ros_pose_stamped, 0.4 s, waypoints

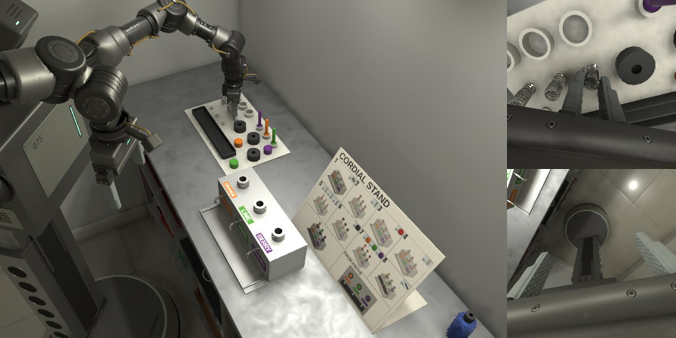R 381 -140 510, 0 0 -100, 0 -100 0, 110. L 387 665 56, 0 0 -100, 14 -99 0, 19. Base. Camera 752 -681 1171, -15 68 -72, 98 21 0
right_pose: {position: {x: 0.3806, y: -0.1399, z: 0.5104}, orientation: {x: -1.000, y: 0.000, z: 0.000, w: 0.000}}
right_gripper: {position: 0.1100}
left_pose: {position: {x: 0.3866, y: 0.6651, z: 0.0562}, orientation: {x: -0.998, y: -0.069, z: 0.002, w: 0.001}}
left_gripper: {position: 0.0195}
base: {forward: 0.0000, left: 0.0000, turn_left: 0.000}

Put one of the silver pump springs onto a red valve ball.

right_pose: {position: {x: 0.3805, y: -0.1401, z: 0.5104}, orientation: {x: -1.000, y: 0.000, z: 0.000, w: 0.000}}
left_pose: {position: {x: 0.3925, y: 0.6540, z: 0.1032}, orientation: {x: -0.998, y: -0.069, z: 0.002, w: 0.001}}
left_gripper: {position: 0.0001}
base: {forward: 0.0001, left: 0.0000, turn_left: 0.000}
